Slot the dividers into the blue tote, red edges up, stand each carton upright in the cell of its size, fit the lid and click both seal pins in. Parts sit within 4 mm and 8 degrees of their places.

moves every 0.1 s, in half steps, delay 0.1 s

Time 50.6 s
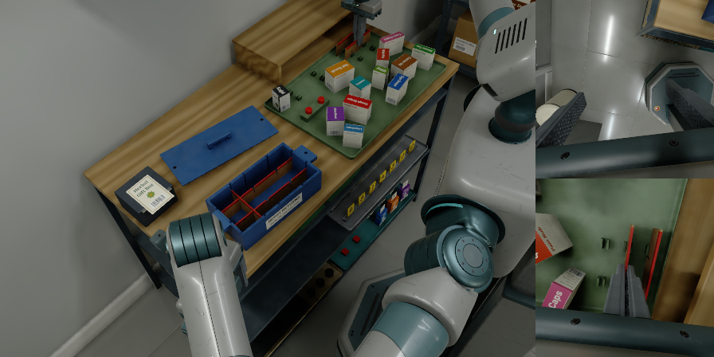C552 R559763601500600499427500568002e631681557 L466707336500600500539500592128e494669262

R500446497
R500410497
R498382496e501466499
R494368483500506500500e497460500
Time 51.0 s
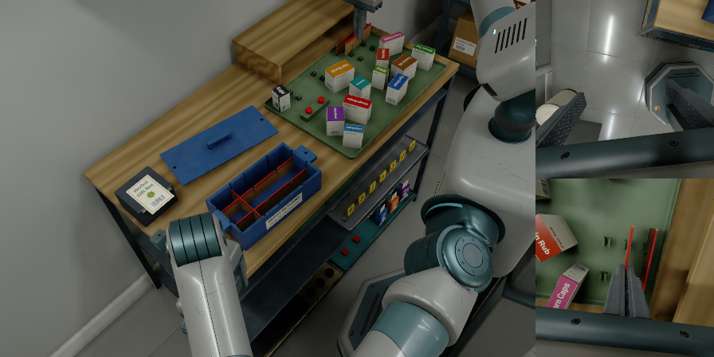C552 R559752601500600500427500568002e632678557 L466707336500600500539500592128e494669262

R483372462500512500500
R468404429500520500500
R449440399500528500500
R439470378499534499500
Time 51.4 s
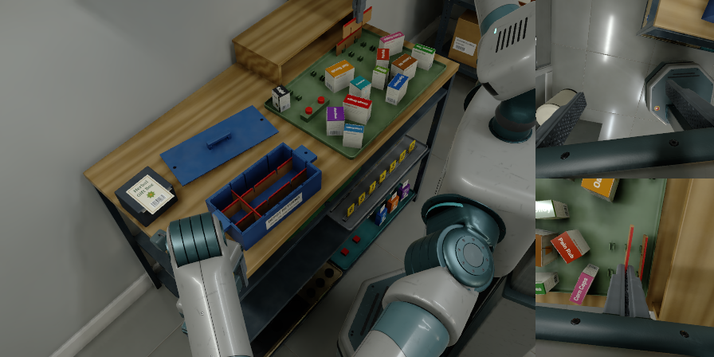C552 R554735592499600500434499575002e632673557 L466707336500600500539500592128e494669262

R434488368499538499500
R431494365499540499500e465488503
R431498363500540500500e453484503
R431498363499540501500
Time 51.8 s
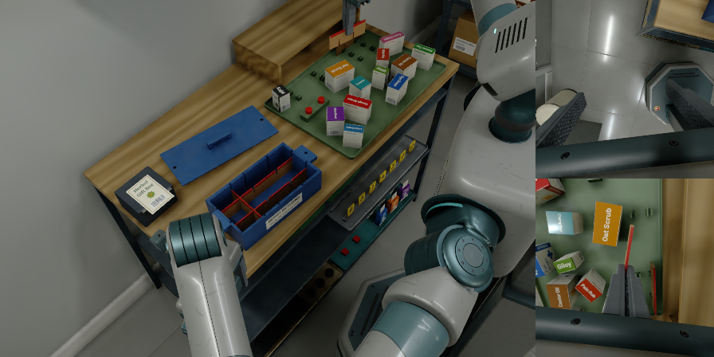C552 R543734571500600501451500587002e627672557 L466707336500600500539500592128e494669262

R432498364499540501500
R432498364497540500500
R432500364497540500500
R432500364499540501500
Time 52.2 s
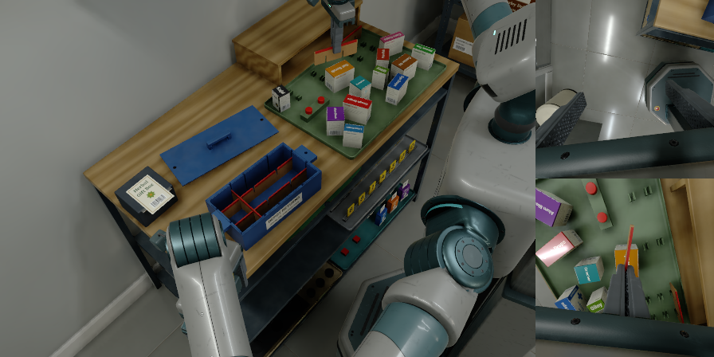C552 R532734549500600500471500596002e616670558 L466707336500600500539500592128e494670262

R432498364499540501500e403480492
R432498364500540500500e396478488
R432498364500540500500e392478484
R432498364499540501500e383478476
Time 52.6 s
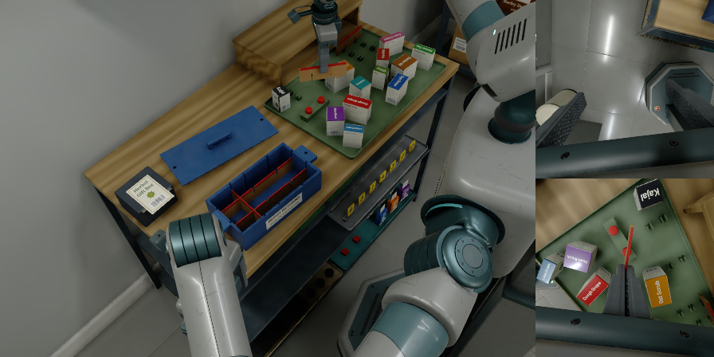C552 R521734527500600501493499600002e601667556 L466707336500600500539500592128e494669262

R432498364499540501500
R434498365499540501500
R433498367499540501500
R433498367499540501500
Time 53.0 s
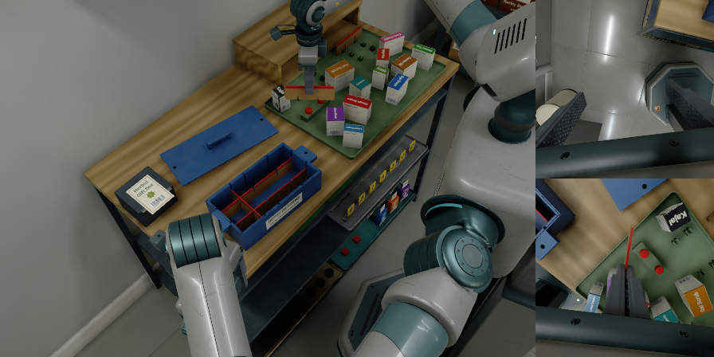C552 R510733505500600501516500599002e581663551 L465707336500600500539500592128e494669262

R433500367500540500500e375480441
R434500365500540500500
R432498364500540500500
R434498365499540501500
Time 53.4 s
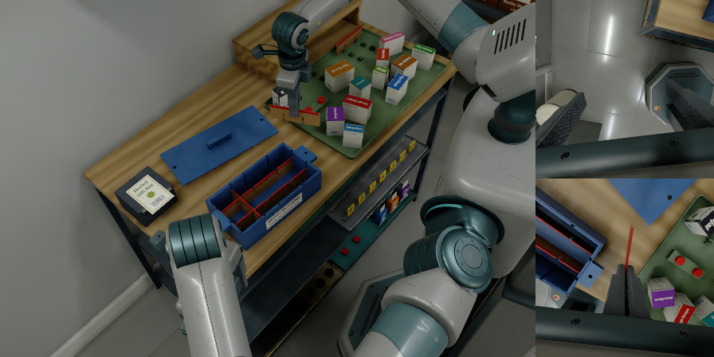C552 R498734484501600501537499593002e561660540 L465707336500600500539500592128e494670262

R433498367499540501500
R433498367499540501500
R433498367499540501500
R434500365499540501500e398490392
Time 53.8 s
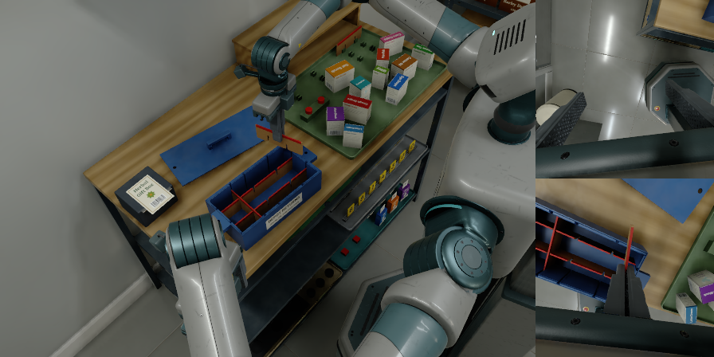C552 R487734462501600500557499582002e543659526 L465707336500600500539500592128e494669262

R435504369499538501500
R448514392500532503500
R460526419500524503500
R478528453
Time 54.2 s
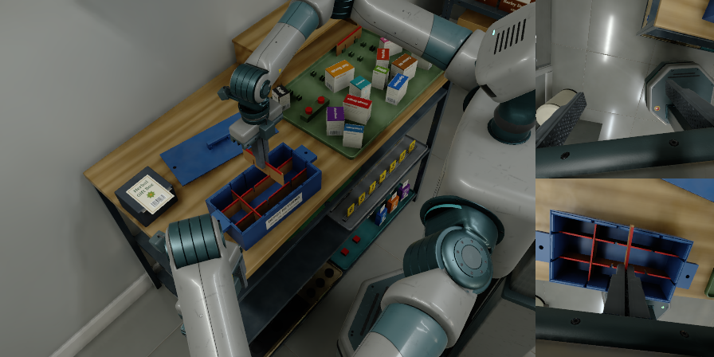C552 R478736443500600500571499570002e530658510 L465707336500600500539500592128e494669262

R492520479
R500510494
hold
R503500500500500500500
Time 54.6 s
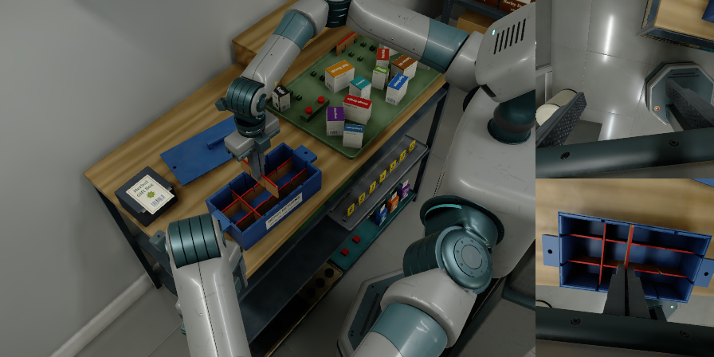C552 R476738441500600500573500568002e528660508 L466707336500600500539500592128e494669262

hold
hold
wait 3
R504498504
hold
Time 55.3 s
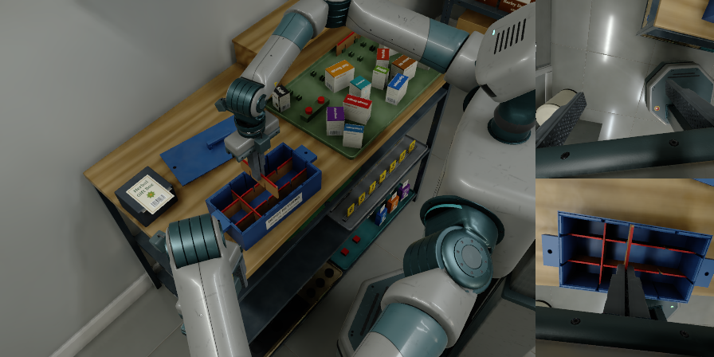C552 R476739440500600500573500568002e528660508 L465707336500600500539500592128e494669262

hold
hold
hold
R504510498
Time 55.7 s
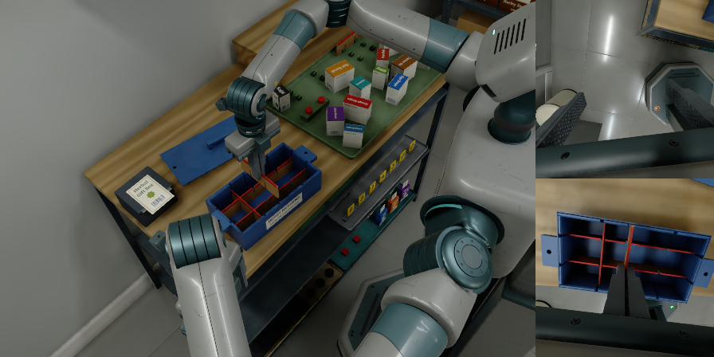C552 R477739441500600500573500568002e528660508 L465707336500600500539500592128e494669262

R503522497
R503526497
R503524500
R503520500
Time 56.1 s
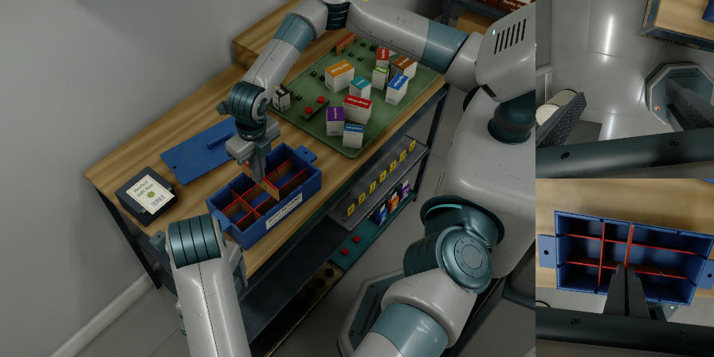C552 R477742440500600500573500568002e527662508 L465707336500600500539500592128e494669262

R504520501
R504532501
R503548500
R503564500
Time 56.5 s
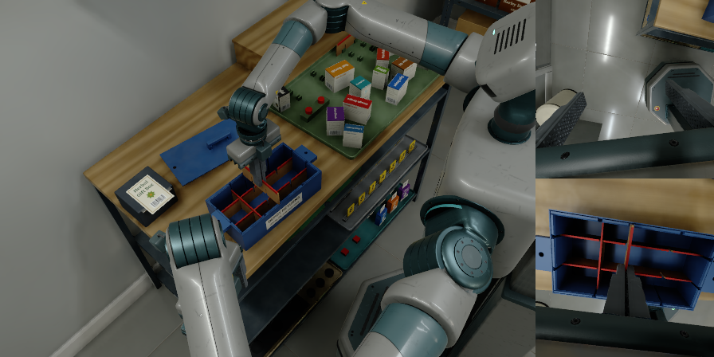C552 R477747440500600500573500568002e527665508 L465707336500600500539500592128e494669262

R503572500
R501576501
R503574500
R503554503
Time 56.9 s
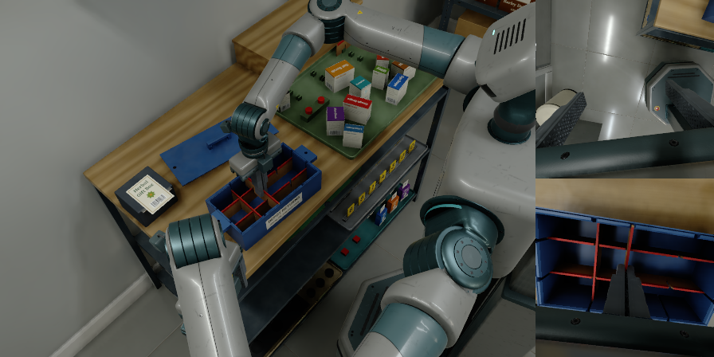C552 R477759440500600500573500568002e526673507 L465707336500600500539500592128e494669262

hold
hold
R503500500
hold
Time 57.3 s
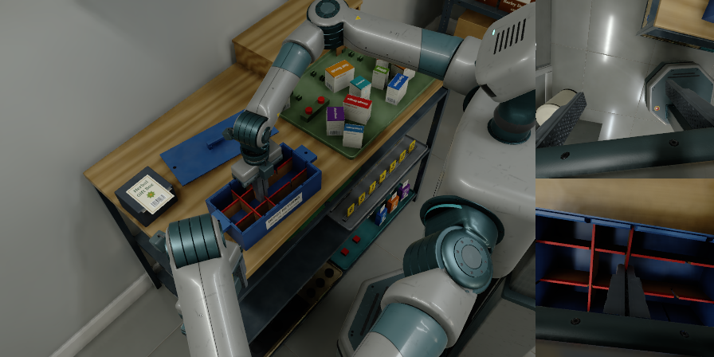C552 R477763440500600500573500568002e526675507 L465707336500600500539500592128e494669262

hold
hold
R503498500500500500511
hold
hold
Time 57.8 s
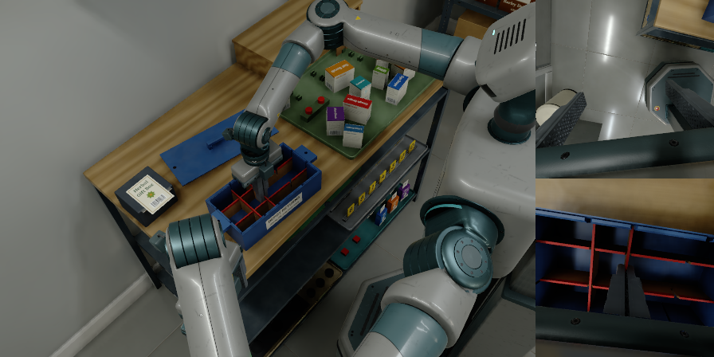C552 R477763440500600501573500568013e525675507 L465707336500600500539500592128e494669262

hold
R503494500
R503470500
R503440503
R506404511500502500500
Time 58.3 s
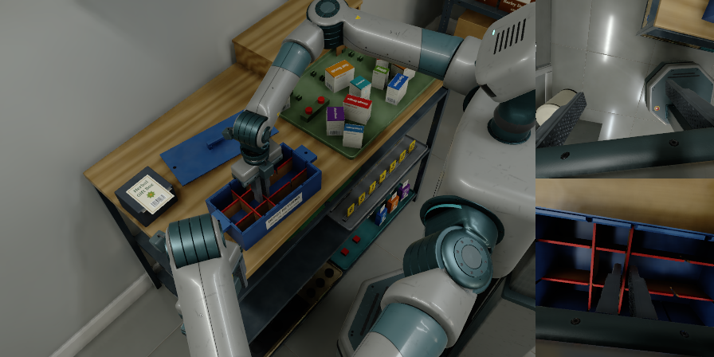C552 R477760440500600500573500568013e526673507 L465707336500600500539500592128e494669262

R514386524500506500503e523430522
R529404557499514499500e541438547
R545436590499522499500
R557470618500530500500
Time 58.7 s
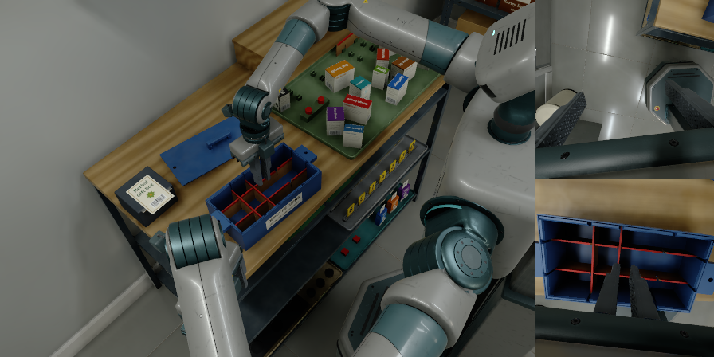C552 R480745447500600500577500563016e532663514 L465707336500600500539500592128e494669262

R562488631500534500500
R563496635500534500500
R565498633500534500500
R565498633501534499500
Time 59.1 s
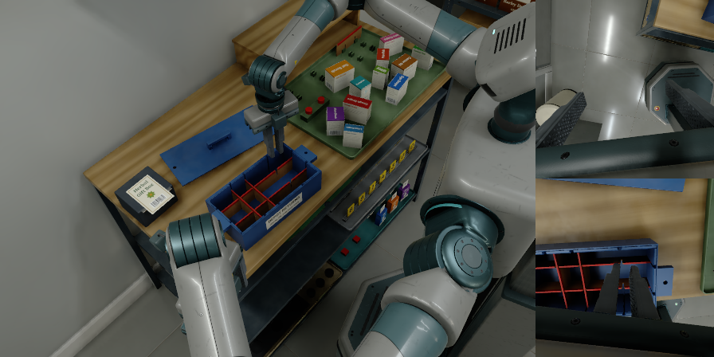C552 R489743469499600500588501548016e547662531 L465707336500600500539500592128e494669262

R565498633501534499500e603502577
R565498633501534499500e610498572
R565498633500534500500
R565498633500534500500
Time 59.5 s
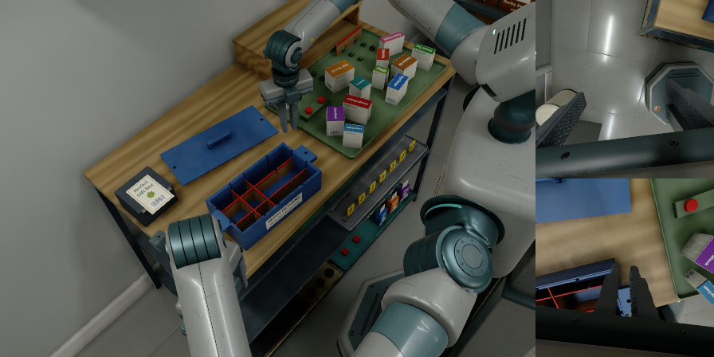C552 R499743490499600500595501530016e565662543 L465707336500600500539500592128e494669262

R565500633500536500500
R566500635501536499500
R565500636501534499500e608510540
R565498636501534499500e607510534
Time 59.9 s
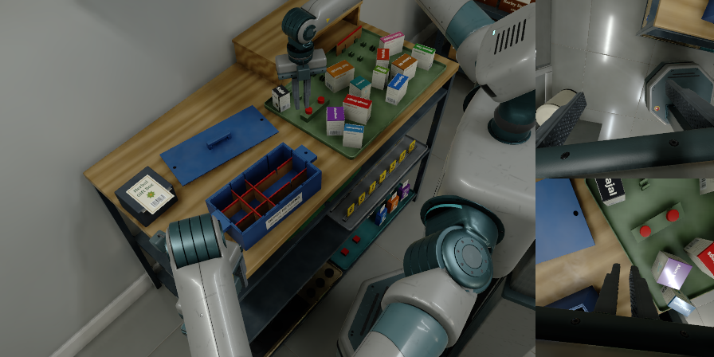C552 R509743512500600500599500511016e584664552 L466707336500600500539500592128e494670262

R563498635500534500500e603508527
R565498633500534500500
R565500633501534499500
R565500633501534499500
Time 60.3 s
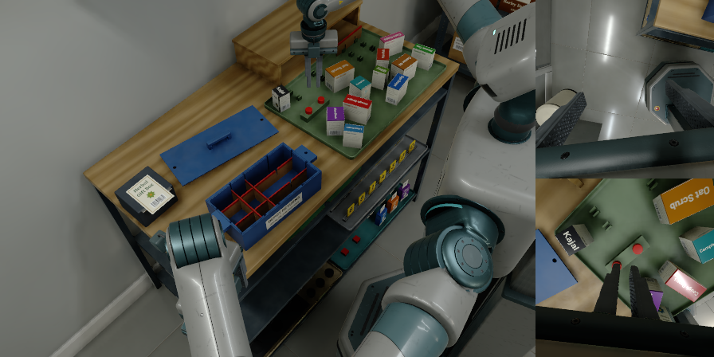C552 R519743534500600500600500492016e601666556 L466707336500600500539500592128e494670262

R565498633501534499500
R565498633500534500500
R565498633503536500500e564512505
R565500633503536500500e555508502
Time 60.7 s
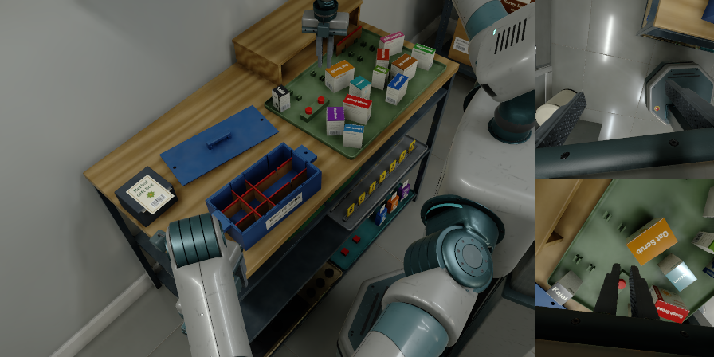C552 R528743555500600499596500473016e614669558 L466707336500600500539500592128e494669262

R565500633503536500500e545508501
R563498635500534500500e538510500
R563498635500534500500e531506499
R565498633503534500500
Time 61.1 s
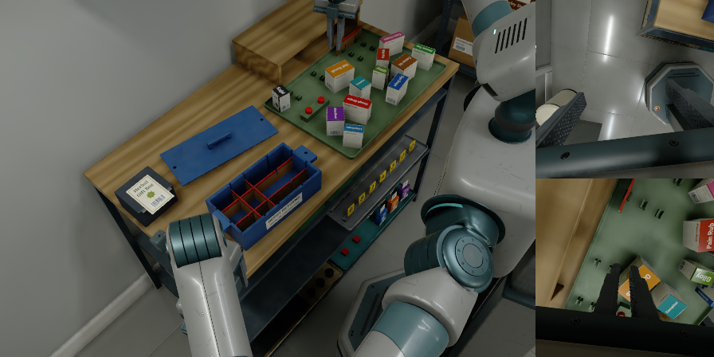C552 R538743577500600499589500454016e621670558 L466707336500600500539500592128e494669262

R563500632503534500500
R562504631503534500500
R560512626503532500500
R548528599503526500500
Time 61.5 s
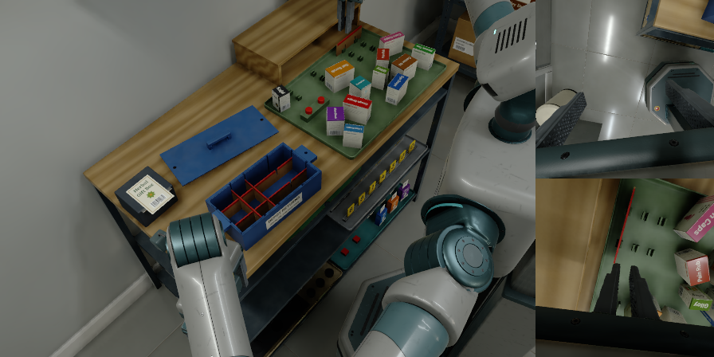C552 R548744599500600499579500438016e622672558 L466707336500600500539500592128e494669262

R534542567501518499500
R518536533
hold
R503506503
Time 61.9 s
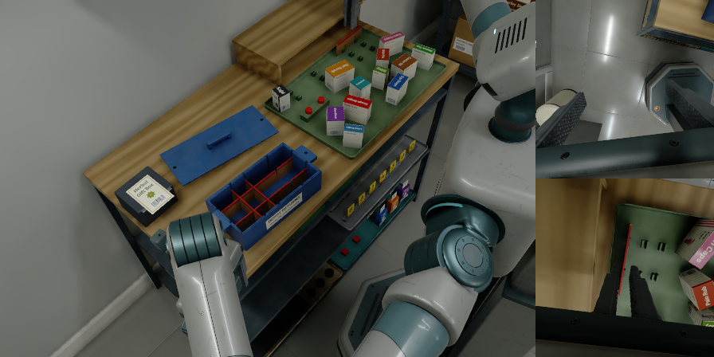C552 R552750608500600499574499432016e621674558 L466707336500600500539500592128e494669262

hold
hold
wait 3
R498498496
hold
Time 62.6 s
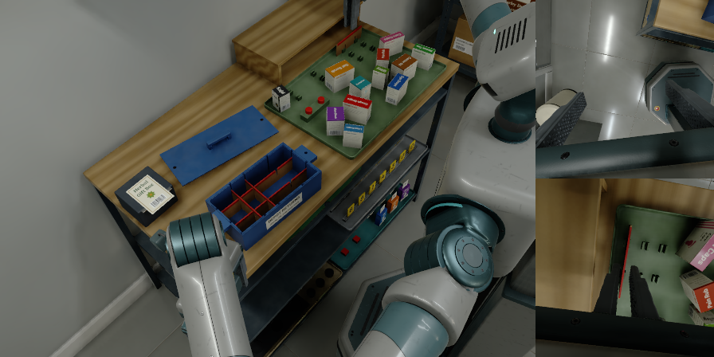C552 R552750608501600500574499432016e621674558 L466707336500600500539500592128e494669262

R498498496
hold
hold
hold
R501518499
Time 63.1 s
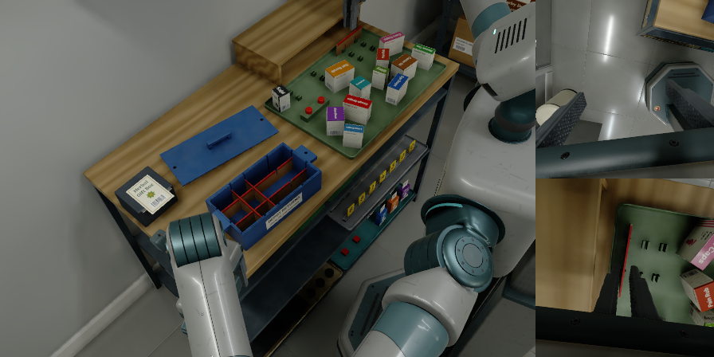C552 R552750607501600500574499432016e621674558 L466707336500600500539500592128e494669262

R501536499501502501500
R501552499
R501552499
R503550500
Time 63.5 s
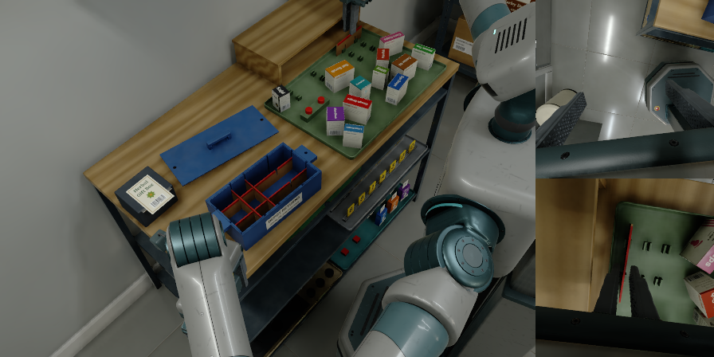C552 R552757607500600500573500432016e620677558 L466707336500600500539500592128e494669262

R501542499
R501528499
hold
R501504499
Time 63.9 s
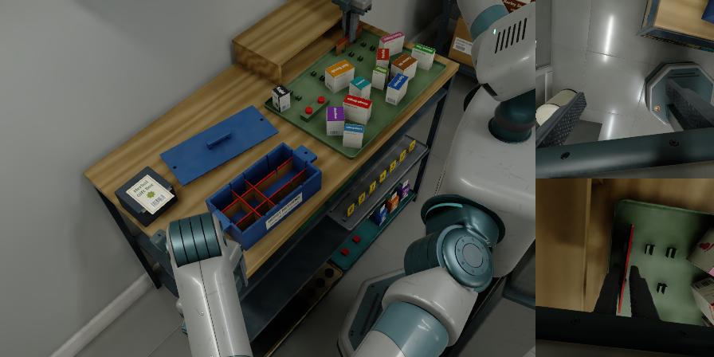C552 R552763607500600500573500432016e620679558 L466707336500600500539500592128e494669262

hold
R501498499500500500484
hold
hold
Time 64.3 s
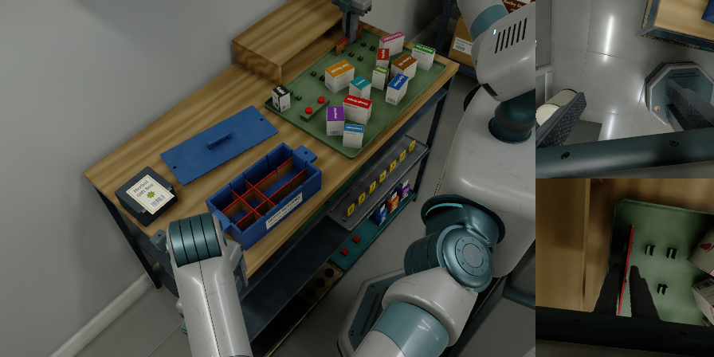C552 R552763607500600500573500432002e620679558 L466707336500600500539500592128e494669262

hold
R501494499
R501474499e494486500
R501448499
R501412499
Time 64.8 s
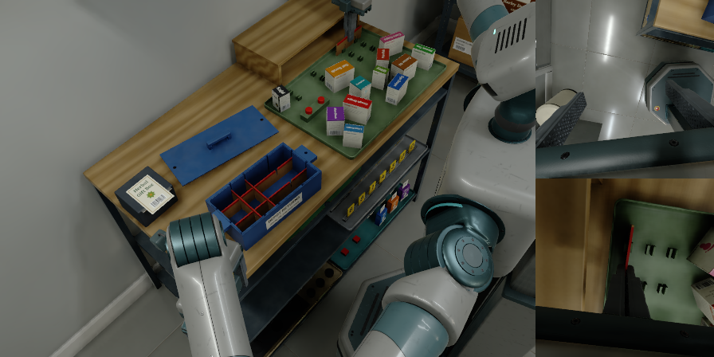C552 R552762607500600500573500432002e620677558 L466707336500600500539500592128e494669262

R501386496
R497370483500496500500
R489370465500490500500
R475400430499480499500
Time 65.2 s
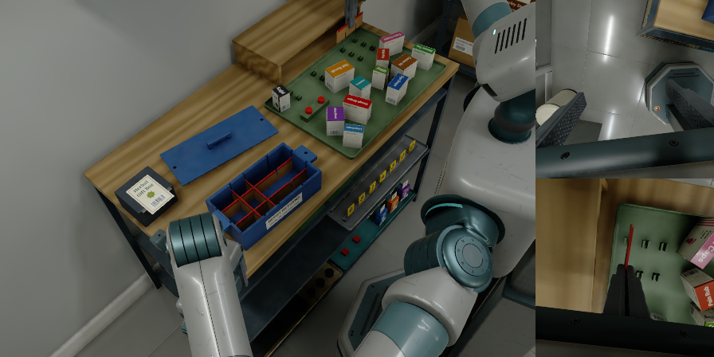C552 R551744606500600500574501433002e622671558 L466707336500600500539500592128e494669262

R462436400499472499500e506474497
R454470376499466499500e506480497
R450486366499462501500e497490500
R448496362499462501500e489494500
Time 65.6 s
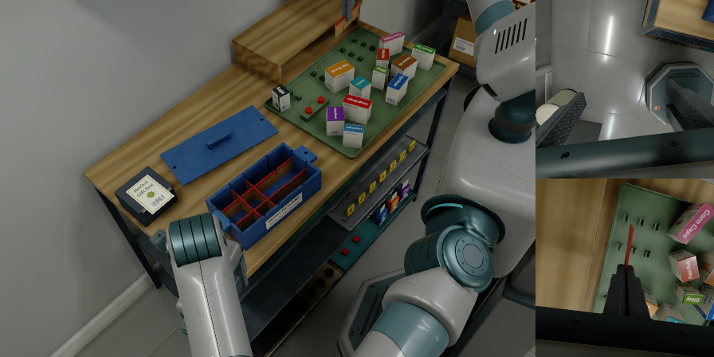C552 R545734591500600501583500444002e624668557 L466707336500600500539500592128e494669262

R446498361497462500500e477496501
R445500359497462500500e467488500
R445498359497460500500
R446498358497460500500
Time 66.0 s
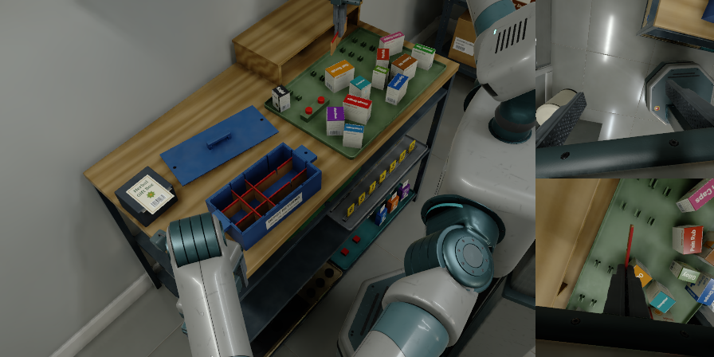C552 R536734569500600501593500463002e620666557 L466707336500600500539500592128e494669262

R448500359497460500500
R448500359499460501500
R446500361499462501500
R446498361499462501500e420480492
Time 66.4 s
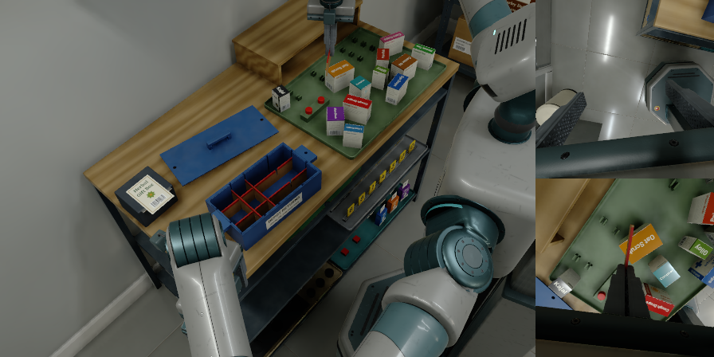C552 R528734546500600501599500485002e611664557 L466707336500600500539500592128e494670262

R448498362497462500500e409478487
R448498362499460499500e402476483
R448498362499460499500e397480479
R448498362499460501500e390484472
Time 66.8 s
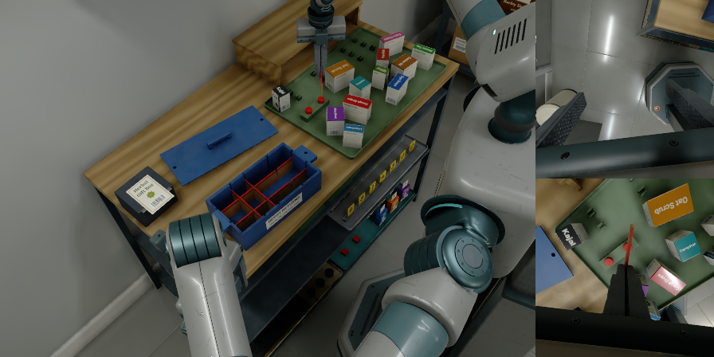C552 R519734524500600500600500507002e596661554 L466707336500600500539500592128e494669262

R448500362499462501500e387486466
R448500362499462501500e382488459
R448498362499462501500e382486454
R448498362499460501500e382484445
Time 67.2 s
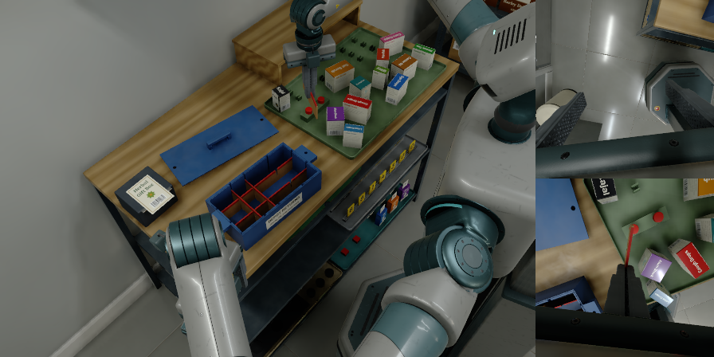C552 R510734502500600501596500528002e578658548 L466707336500600500539500592128e494669262

R448498362499460501500
R449500360497460500500
R448498362497462500500
R448500362499462501500
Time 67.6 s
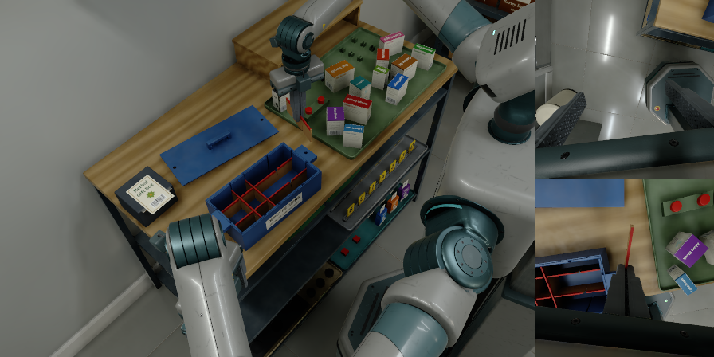C552 R502734479500600500587500549002e558656538 L465707336500600500539500592128e494670262

R451504367499462501500
R460516390499468501500
R470526418499476501500
R484528453
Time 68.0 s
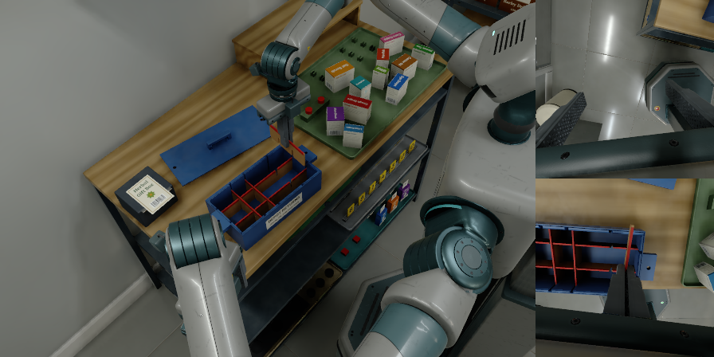C552 R494735459500600500576500565002e543657526 L465707336500600500539500592128e494669262

R493520478
R500510494
hold
hold
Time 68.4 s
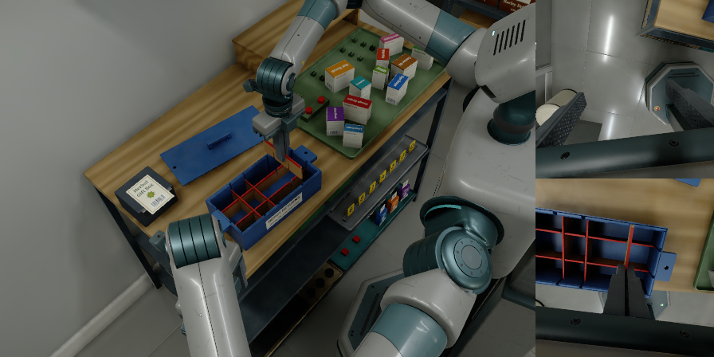C552 R492738455500600500573500568002e541659524 L465707336500600500539500592128e494669262

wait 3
R503500503
R504500504
hold
hold
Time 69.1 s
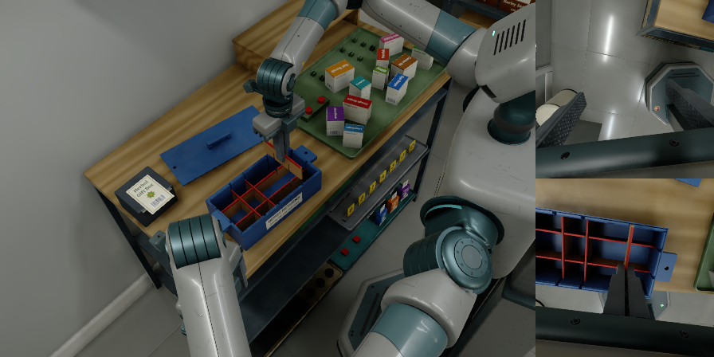C552 R492739455500600500573500568002e541659524 L465707336500600500539500592128e494669262

R504498501
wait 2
R503510500
R504520498
R504526498
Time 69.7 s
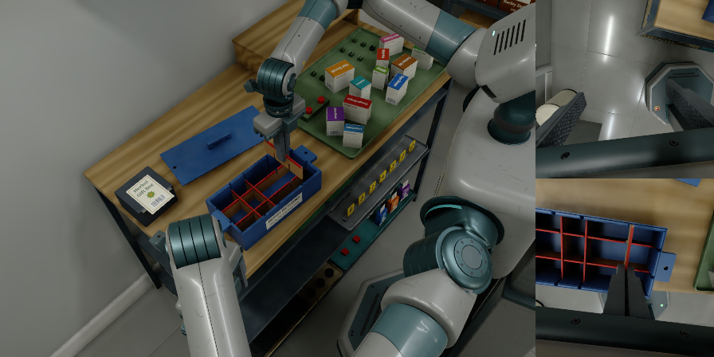C552 R492740455500600500573500568002e541660524 L465707336500600500539500592128e494669262

R503522500
R503518500e493506493
R503520500
R503532500
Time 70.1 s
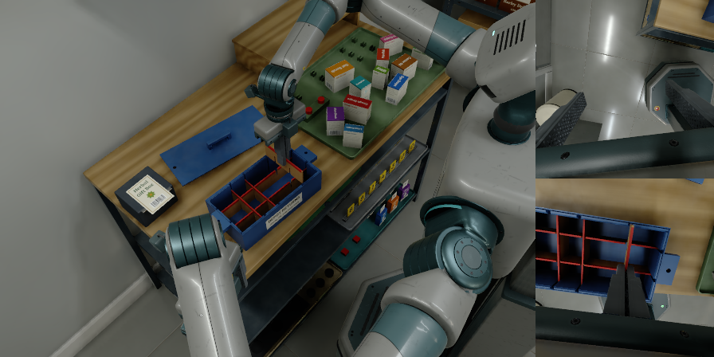C552 R492744455500600500573500568002e540661524 L465707336500600500539500592128e494669262

R503548500
R503564500
R501572501
R501576501
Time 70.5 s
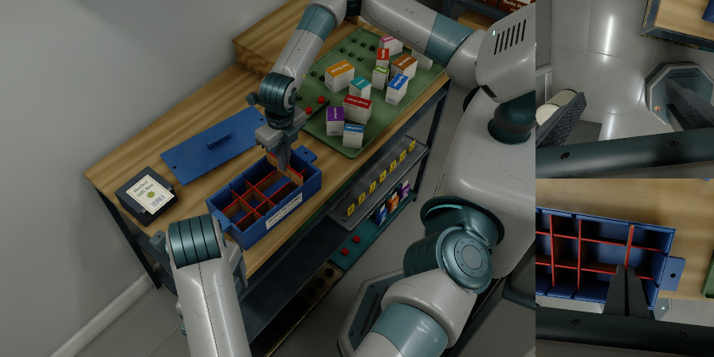C552 R492751455500600500573500568002e539667524 L465707336500600500539500592128e494669262

R504574501
R503554500
hold
hold
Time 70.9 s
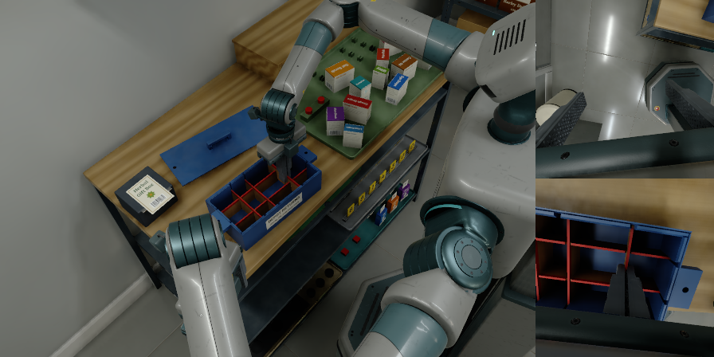C552 R492763455500600500573500568002e538674524 L465707336500600500539500592128e494669262

hold
hold
R501500501500500500511
hold
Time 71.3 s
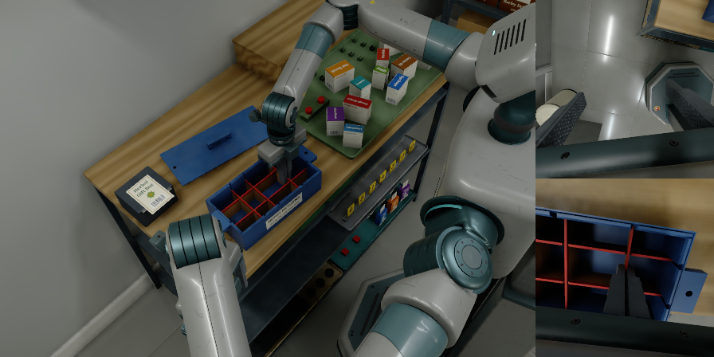C552 R492763455500600500573500568012e538674523 L465707336500600500539500592128e494669262

hold
R504498501
R504482501
R503454500
R503418506
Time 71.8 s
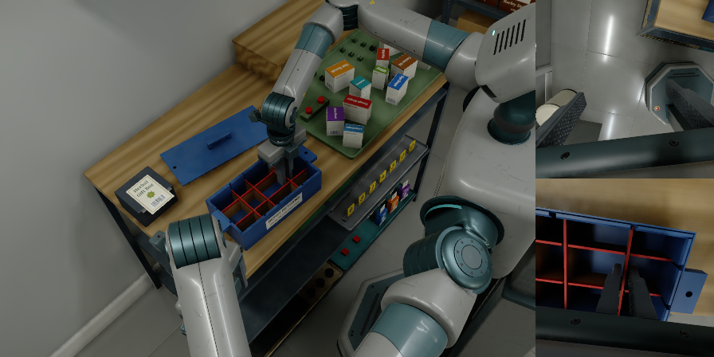C552 R492762455500600500573500568013e538673524 L465707336500600500539500592128e494669262

R509390514e522432512
R521392542500502500540e541430527
R538420576500504500540
R554456610500506500540
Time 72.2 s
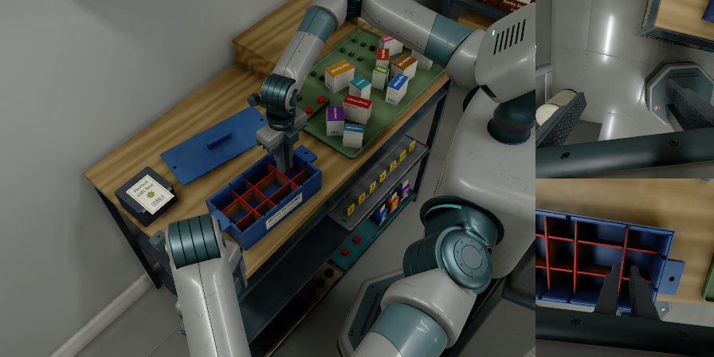C552 R494747458500600500574500568046e544662528 L465707336500600500539500592128e494669262

R562482628500508500540
R566494635
R565498636501508499500
R566498635501508499500e622508569
